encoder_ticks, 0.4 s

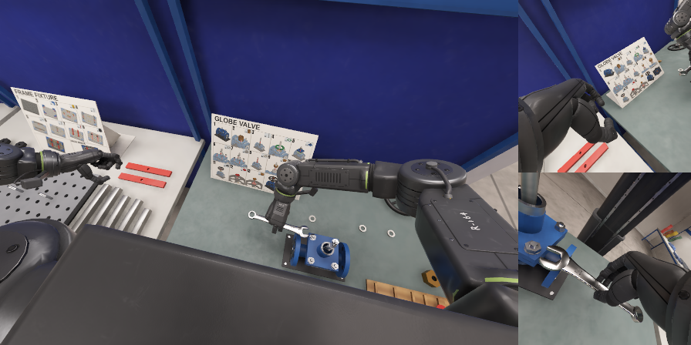R joints 66 15 -110 86 107 -70 -107, 309 -10 152, -3 0 -100, -99 16 3, 13, tips 12 25 105, 20 49 106, 5 50 104, -8 36 47, -18 35 43. L joints 73 112 -106 100 155 -45 -70, 301 482 319, 0 -40 -92, -93 33 -14, 15, tips 14 -20 90, 14 -59 92, 6 -36 62, -8 -34 55, -18 -33 50. Torso joints 941. Base. Head 13 59. Camera 119 18 795, 50 11 -86, 22 -98 0
2796,2219,792,3024,3271,1256,830,13,12,25,105,20,49,106,5,50,104,-8,36,47,-18,35,43,2881,3327,839,3184,3807,1536,1257,15,14,-20,90,14,-59,92,6,-36,62,-8,-34,55,-18,-33,50,941,0,0,2048,2190,2720

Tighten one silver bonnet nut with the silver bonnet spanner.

2783,2211,787,3004,3268,1261,817,0,15,46,98,17,35,100,5,43,101,-8,35,47,-18,35,43,2882,3326,836,3183,3808,1536,1254,15,14,-19,91,14,-59,92,6,-37,62,-8,-34,55,-18,-33,49,942,0,0,2048,2190,2720
